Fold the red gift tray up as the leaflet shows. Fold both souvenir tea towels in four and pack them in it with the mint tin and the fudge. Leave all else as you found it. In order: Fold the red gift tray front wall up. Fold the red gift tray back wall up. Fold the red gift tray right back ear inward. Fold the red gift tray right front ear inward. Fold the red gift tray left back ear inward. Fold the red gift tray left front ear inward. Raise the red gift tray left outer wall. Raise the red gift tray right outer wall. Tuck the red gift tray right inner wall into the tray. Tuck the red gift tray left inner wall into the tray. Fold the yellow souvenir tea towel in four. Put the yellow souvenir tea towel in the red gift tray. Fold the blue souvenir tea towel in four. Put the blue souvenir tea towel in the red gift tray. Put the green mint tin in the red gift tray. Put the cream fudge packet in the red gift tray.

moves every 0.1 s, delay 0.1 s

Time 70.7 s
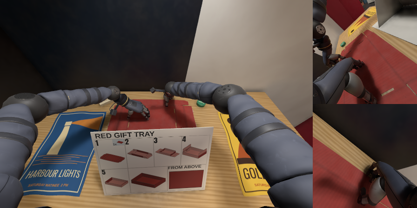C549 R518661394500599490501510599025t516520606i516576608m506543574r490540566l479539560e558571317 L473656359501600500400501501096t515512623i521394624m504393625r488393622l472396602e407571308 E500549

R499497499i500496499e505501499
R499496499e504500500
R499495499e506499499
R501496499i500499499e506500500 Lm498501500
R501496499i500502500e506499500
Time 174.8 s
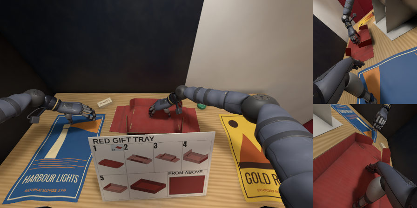C549 R507656363499600501400499508096t516488623i522606624m504606626r487607622l472604602e582577312 L401642344505600502403505478096t516512623i521394624m504393625r488393622l472396602e370563271 E500549

Lt557446489i503475486m500475494r499488496l498496497
L500501501t554419469i505469478m500467489r497475488l495493495
Lt518410453i505472477m500469485r496472483l491487489
Rm500496502 Lt488432460i503483482m500477483r496480486l490484486
Li501492491m500486487r498490492l493488489
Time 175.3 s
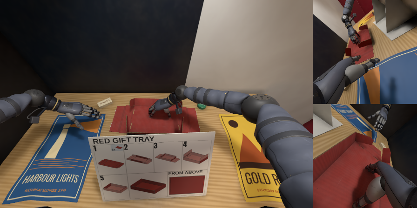C549 R507656363499600501400499508096t516488623i522606624m504606625r487607622l472604602e581577312 L401642344505600502403505478040t572412583i526359600m504355610r484364606l464386595e370563271 E500549

Lt489487491r499492492
Lt492494497i501500500r499493493l499498497
Li501500500l499500499
Lt495498500
Li500500499l499497496
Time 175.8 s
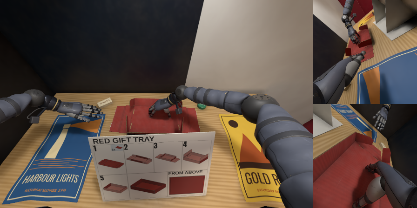C549 R507656363499600501400499508096t516488623i522606624m504606625r487607622l472604602e581577312 L401642344505600502403505478028t557396574i527359601m504347602r482355597l461381590e370563271 E500549

hold
hold
Li500495494
Li500495494
hold
hold
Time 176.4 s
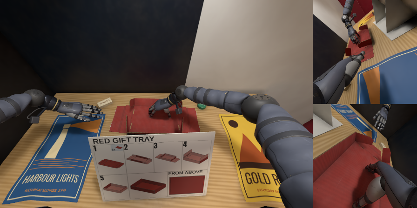C549 R507656363499600501400499508096t516488623i522606624m504607625r487607622l472604602e581577312 L401642344505600502403505478028t555396575i526360601m504347602r482355597l461380589e370563271 E500549

hold
hold
Rm500495503
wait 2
R502495501498504495500 L501509501500500497500e502501504
R502482503498508495500 L503517502501500495500
R498479510499512496500m500499500 L504519502501500495500
R495485512499515497500m500503498 L504518499501500495500
R494489513499516498500m500504497 L503518499502500495500
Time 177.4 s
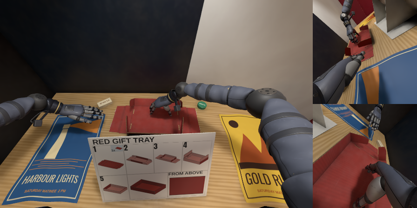C549 R507651364503600499402503518096t516488623i522606624m504602628r487607622l472604602e583570312 L403647344510599502403511478028t555396575i526360601m504347602r482355597l461380589e371565272 E500549

R494489515500517499500m500503498 L503518500502500494500
R494490516500517499500e487480506 L504519500501500494500e506519502
R494491515499516498500 L504518501501500495500e507521501
R494490515499517498500 L504519500501500495500e508522502
R494490514500517499500 L503518500501500495500e509520502
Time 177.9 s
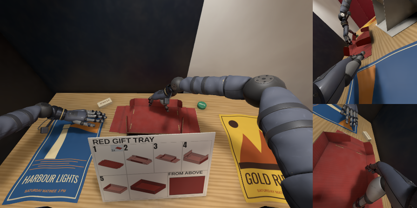C549 R504645372505600497412506547096t516488623i522606624m504606625r487607622l472604602e576561316 L405657344521598505405521478028t555396575i526360601m504347602r482355597l461380589e374575274 E500549

R495490514500517499500e486487503 L503514499501500497500e507516501
R495491514499516499500e487493502 L502509500e504510500
R497497512499511499500e490501502 L501507500e503508500
R498505508500506500500e493508501 L501507500
R499508507500504500500e495511500 L501508500
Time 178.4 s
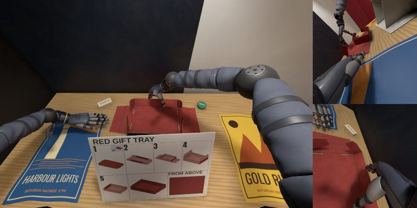C549 R501641379506600494429509570096t516488623i522606624m504606625r487607622l472604602e569555318 L406664345525597506406526478028t555396575i526360601m504347602r482355597l461380589e378583275 E500549

R499508507500503500500e494511500 L501508500
R499509504e496511500 L500507500e505509500
R500511501 L500507500
R500509501
R501506502 L500501500
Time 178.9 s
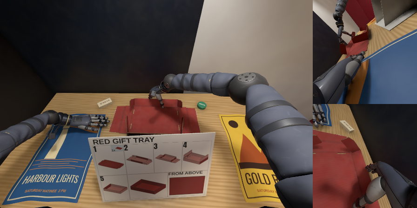C549 R501646382506600493432509573096t516488623i522606624m504606625r487607622l472604602e567562318 L407668345525597506406526478028t555396575i526360601m504347602r482355597l461380589e380587275 E500549

R500505502
R500505502
R500505502
R500505502
R500505502
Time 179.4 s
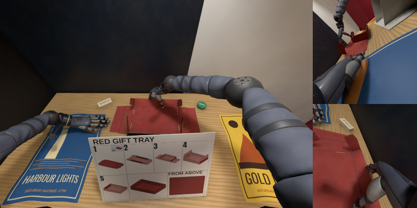C549 R501649383506600494432508573096t516488623i522606624m504607625r487607622l472604602e565564318 L406669345525597506406526478028t555396575i526360601m504347602r482355597l461380589e380587275 E500549

R501505502m501498501
hold
hold
R500501499
Rm501497501
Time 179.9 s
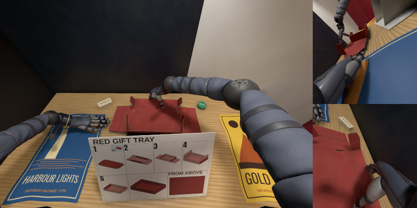C549 R501650384505600494432508573096t516488623i522606624m504607625r487607622l472604602e564566317 L406669345525597506406526478028t555396575i526360601m504347602r482355597l461380589e380587275 E500549

hold
hold
Ri499499500 L501499499
hold
hold
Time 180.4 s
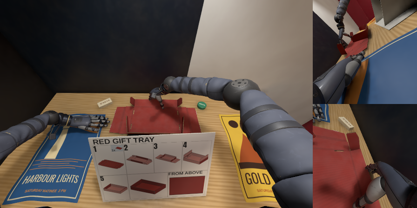C549 R501650384506600494432508573096t516488623i521606624m504606626r487607622l472604602e564566317 L407668344525597506406526478028t555396575i526360601m504347602r482355597l461380589e380587275 E500549

hold
hold
hold
Ri500498501m500498500
hold
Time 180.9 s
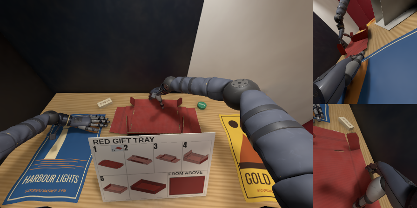C549 R501650384505600494432508573096t516488623i521606624m504606626r487607622l472604602e564566317 L407668344525597506406526478028t555396575i526360601m504347602r482355597l461380589e380587275 E500549

hold
hold
R500502501
R500504501
R500505501
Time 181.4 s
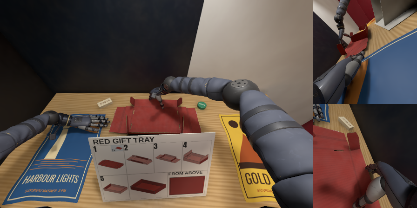C549 R501651385506600494432508573096t516488623i521606624m504606625r487607622l472604602e564567317 L407668344525597506406526478028t555396575i526360601m504347602r482355597l461380589e380587275 E500549

R500505501m500499500
R500505501
R500505501
Rm501499500
hold
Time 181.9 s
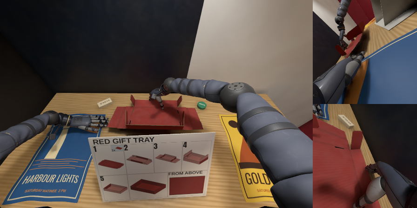C549 R501653385506600494432508573096t516488623i521606624m504606625r487607622l472604602e563569317 L407668344525597506406526478028t555396575i526360601m504347602r482355597l461380589e380587275 E500549

hold
Ri500499500
hold
hold
Rm500500501
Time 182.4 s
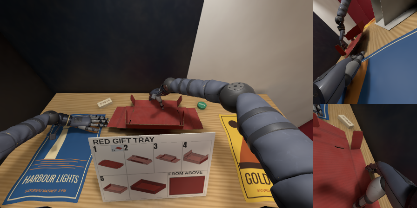C549 R501653385506600494432508573096t516488623i521606624m504606626r487607622l472604602e563569317 L407668344525597506406526478028t555396575i526360601m504347602r482355597l461380589e380587275 E500549

hold
Ri500498500
Ri500497501
Ri500496501m500500499 L501500500
Ri499494502 L508500499
L516500498
Ri499494502 L520499497500499500500
Ri500495501 L520499497
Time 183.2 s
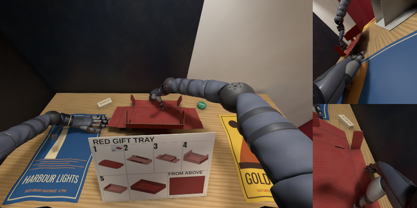C549 R501653385506600494432508573096t516488623i521601625m504606625r487607622l472604602e563569317 L410668344525597506406526478028t555396575i526360601m504347602r482355597l461380589e379586274 E500549

L519500497
L518500498
R501498499 L511500499
R501495498 L504500499
R500493498t499500500
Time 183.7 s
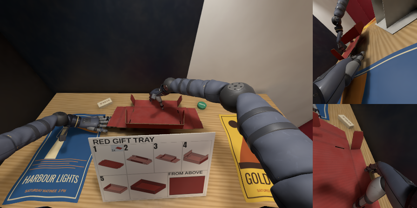C549 R501653385506600493432509573096t516488623i520597626m504606625r487607622l472604602e563569317 L419668343525597506406526478028t555396575i526360601m504347602r482355597l461380589e378586272 E500549

R500493497i500505499
R500493497i501508498 Lm501500500
R500493497i501508498 L500499500500499500500
R501493497i500505499m500500501
R500493496 L500500500
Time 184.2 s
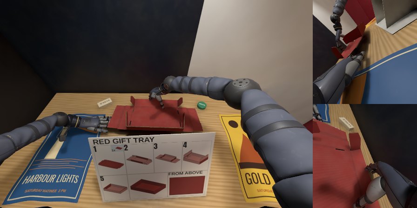C549 R501649384506600494432509573096t515488623i521603625m504607625r487607622l472604602e565565317 L419668343525597506406526477028t555396575i526360601m505347602r482355597l461380589e378586272 E500549

R500492496i500501500
R500492496500499500500m500499500
R498495490501492501500e509494499 Lm499499500
R495498481501484502500e513499498
R494499477501481503500
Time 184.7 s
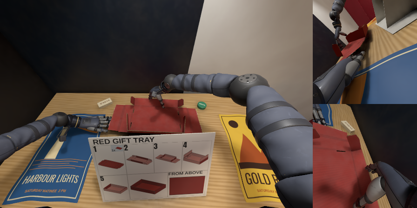C549 R501646381506600495429508570096t515488623i521606624m504606626r487607622l472604602e568562317 L419668343525597506406526477028t555396575i526360601m505347602r482355597l461380589e378586272 E500549

R495499477501481504500 Lm500502502
R495500477501481503500 Lm500503503
R494499478502480503500 Lm500502502
R494499478501480503500 Lm500499499
R495499478501481503500 Lm500497496
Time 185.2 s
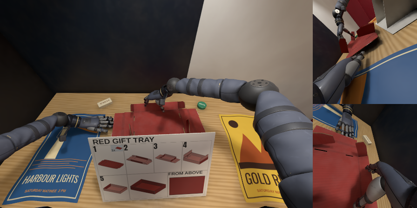C549 R497645369501600499408502540096t515488623i521606624m504606625r487607622l472604602e576566315 L419668343525597506406526477027t555396575i526360601m504349605r482355597l461380589e378586272 E500549

R495499478501481503500
R495499479501482503500 Lm500500499
R497499487501489502500 Lm500499499
R499500495500496501500 Lm500499499
Re499497501
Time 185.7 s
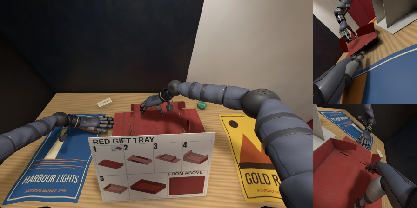C549 R495645358497600501401496510096t515488623i521606624m504606625r487607622l472604602e580572313 L419668343525597506406526477027t555396575i526360601m504348603r482355597l461380589e378586272 E500549

hold
hold
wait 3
R500499499
hold
hold
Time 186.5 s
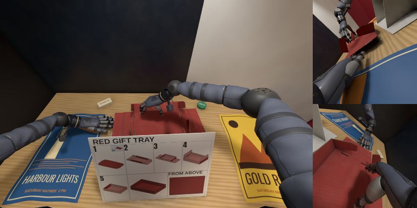C549 R495644358496600500400496509096t515488623i521606624m504606625r487607622l472604602e580571313 L419668343525597506406526477028t555396575i526360601m504347602r482355597l461380589e378586272 E500549

hold
Ri501509496m500515496r498516493l496507495
Ri502507497m500518495r497517493l495505497
R500500500i503507497m501518494r497517492l495504497
Ri502507496m501517492r498516490l496506495
Rm500517490r498515489
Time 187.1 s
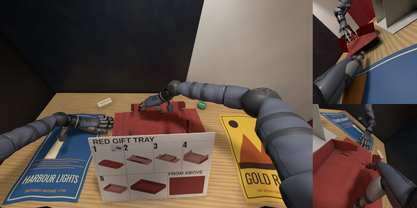C549 R495644358496600500401496509096t515488623i523611622m504625620r484625614l467609599e580571313 L419668343525597506406526477028t555396575i526360601m504347602r482355597l461380589e378586272 E500549

Ri501507496m500514491r498514488l498505496
Ri501507496m500510493r499511489l498505496
Ri501507496m500506496r499508493l498505496
Ri500507496m500504498
Ri500507496m500504498l499504496
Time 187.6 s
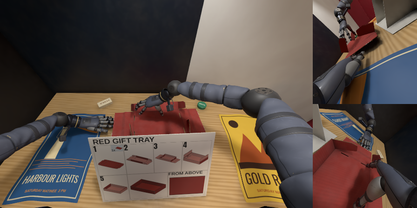C549 R495644358496600500401496509096t515488623i524615620m504643609r482644598l465615595e580571313 L419668343525597506406526477028t555396575i526360601m504347602r482355597l461380589e378586272 E500549

Ri500507496m500503498l499504495
Ri501507496m500504498r500501499
R500501499i501507495m500504497r500501498l498504495
R499504492500498501500i501506495
R499508484500495503500i501506495m500504496r500501498
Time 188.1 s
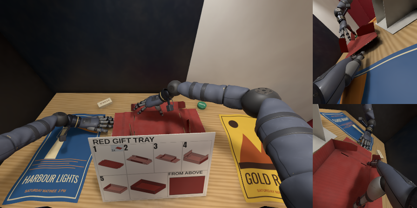C549 R494645358496600500401496509096t515487623i525624615m504649606r482646597l464618592e580571313 L419668343525597506406526477028t555396575i526360601m504347602r482355597l461380589e378586272 E500549

R499510481500494504500r500503496l499504495
R499511481500494503500i501506495m500503498r500504495l499504495
R498511482500494503500i500506495
R498511483500494503500i500506495l498504495
R499509489i500506495r500501498
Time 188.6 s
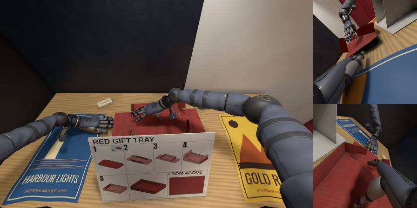C549 R493650349491600500400491499096t515488623i525627613m504654602r482646596l463620589e583577310 L419668343525597506406526477028t555396575i526360601m504347602r482355597l461380589e378586272 E500549

R500506496500499501500i501506495l498504495
R500506499i501506495l498504495
R500506500i501506495r499503497
R500506501i500506495 L502500499
R501506501i500506494r500502497 L504499499
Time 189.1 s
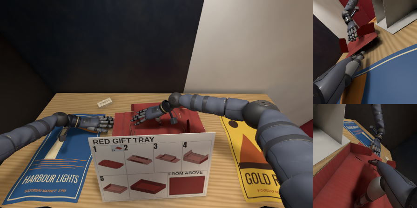C549 R493654346489599499401489496096t515488623i526633608m504654602r483645598l461625584e584581309 L419668343525597506406526477028t555396575i526360601m504347602r482355597l461380589e378586272 E500549

R501506500i500505494r500498502 L505499499
R500506499i501505494l501499501 L506499499
R500506499i501505494r500498502 L506500499
R500505500i501505494 L505500499
R500505500i501505494l500499501
